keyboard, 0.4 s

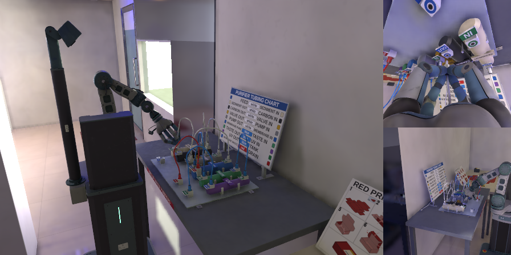R -98 591 1516, 62 77 -17, 71 -45 54, 8, tips 0 -13 156, 12 0 156, 0 14 157, -14 0 157. Base. Camera 728, -1 32 95, 100 2 0

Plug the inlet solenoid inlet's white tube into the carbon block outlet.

> a1 f1 x8
